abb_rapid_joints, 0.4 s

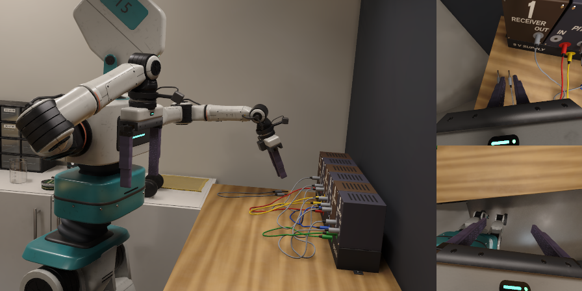R joints 113 57 -71 129 -54 110 -100, 280 -221 244, 0 0 -100, 0 -100 0, 128. L joints 116 94 -112 90 -106 73 -148, 437 658 92, 35 25 -90, 57 -82 -1, 22. Torso joints 387. Base. Camera 849 -1320 552, -32 93 -18, 94 34 6
T_ROB_R: MoveAbsJ [113.2,57.4,-71.3,128.9,-54.4,109.9,-99.9], vmax, fine, tool0;
T_ROB_R: g_MoveTo 128.0;
T_ROB_L: MoveAbsJ [116.2,94.4,-111.7,90.0,-105.6,72.6,-147.8], vmax, fine, tool0;
T_ROB_L: g_MoveTo 22.0;
Set_torso [386.9];
Set_base [0.0,0.0,0.0];

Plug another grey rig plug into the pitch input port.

T_ROB_R: MoveAbsJ [113.2,57.3,-71.3,128.9,-54.4,109.9,-99.8], vmax, fine, tool0;
T_ROB_L: MoveAbsJ [115.5,94.8,-112.2,90.4,-105.8,71.3,-147.6], vmax, fine, tool0;
Set_base [0.1,0.0,0.0];
